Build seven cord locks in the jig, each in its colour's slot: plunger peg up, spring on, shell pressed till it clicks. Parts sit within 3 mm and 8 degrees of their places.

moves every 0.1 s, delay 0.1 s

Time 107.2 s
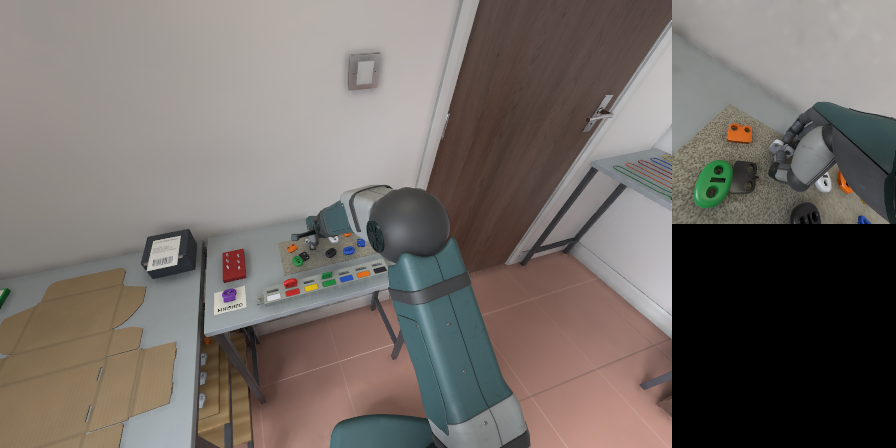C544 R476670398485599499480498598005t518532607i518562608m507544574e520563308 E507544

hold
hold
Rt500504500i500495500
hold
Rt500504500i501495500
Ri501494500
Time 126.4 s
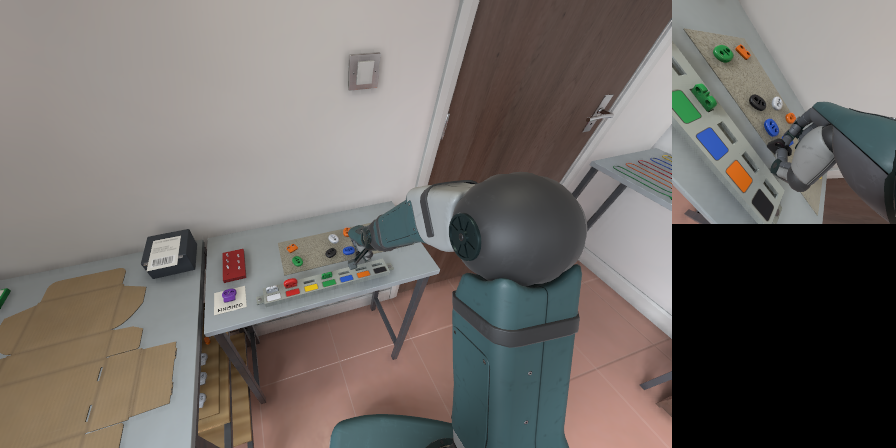C544 R519660378516598510458498591000t518536606i519553608m507545563e537544288 E507544

R521515496500505500500
R510511499500502500500
hold
R502500500
hold
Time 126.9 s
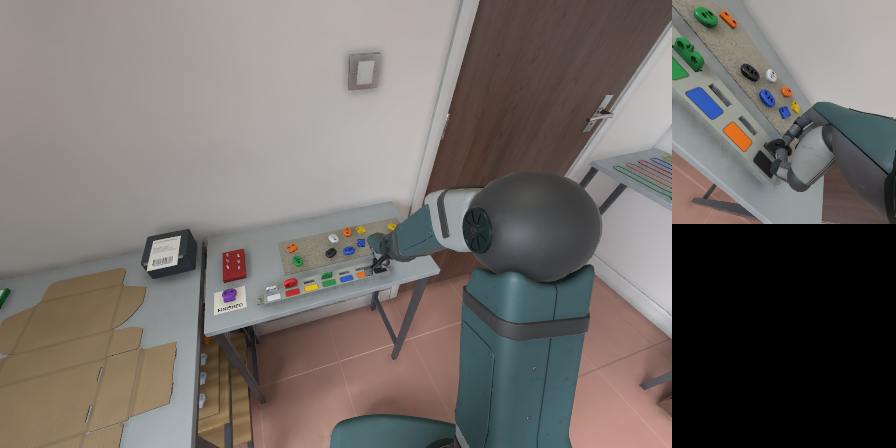C544 R529665376516598508467498594000t518536606i519553608m507545563e540545290 E507544

R500500500500501500500
R501500500504504503500
R501501500507506505500
R501502500506504504500
R500503500
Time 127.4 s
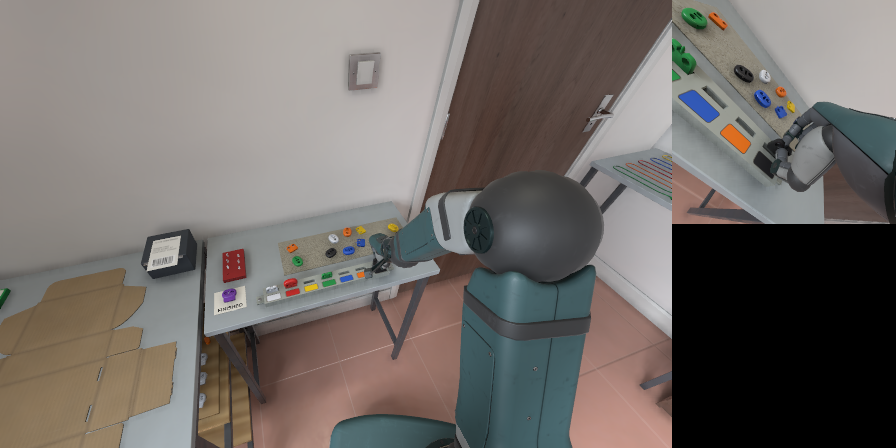C544 R529665376512598513473491596000t518536606i519553608m507545563e540545290 E507544

R500503500
R500504500
R500505500
R500505500
R500503500
